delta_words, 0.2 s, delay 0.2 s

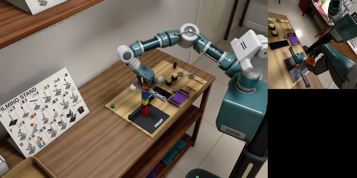R 69 934 1024, 0 100 0, 99 0 -13, 27, tips 15 25 124, 25 67 125, 6 67 125, -10 40 62, -21 40 56. Base. Camera 1179, 0 69 73, 100 -1 0

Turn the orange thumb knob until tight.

R right 1 away 1 cw 50 close 15t504532488i497484495m500482492r500501495l500501497 B500500500
